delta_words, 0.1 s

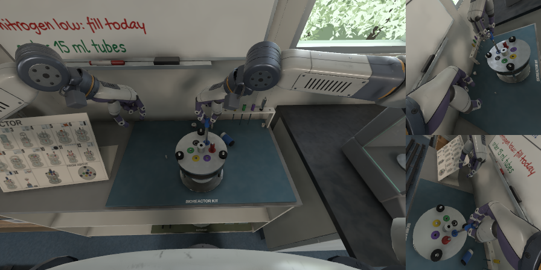R 16 343 350, -2 100 3, -87 -4 49, 7, tips 15 37 124, 23 59 125, 6 59 125, -10 43 56, -22 42 50. L -216 339 346, 0 100 0, -76 0 -65, 22, tips 15 -21 125, 15 -73 126, 6 -43 74, -10 -40 66, -21 -39 60. Base. Head 0 50. Camera 1435, 0 77 64, 100 0 0

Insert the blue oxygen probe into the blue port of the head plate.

R down 17 away 1 close 7t500516494i498492497m500491496r500500500l501499501 L close 1t500500500i500500500m500500500r500500500l500500500 B500500500
